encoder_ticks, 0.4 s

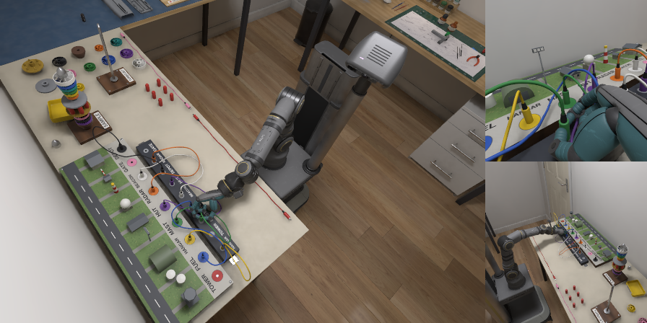R joints 6 2 26 107 -65 26 140, 577 126 44, 64 48 -60, 60 -80 1, 2, tips 16 29 90, 15 49 91, 5 38 53. Torso joints 231. Base. Camera 805 411 987, -43 -33 -84, -75 65 13
2114,2068,2340,3268,1310,2343,3642,2,16,29,90,15,49,91,5,38,53,231,0,0,2048

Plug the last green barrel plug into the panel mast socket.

2112,2074,2342,3266,1303,2346,3650,0,16,37,86,17,40,87,5,37,53,231,0,0,2048
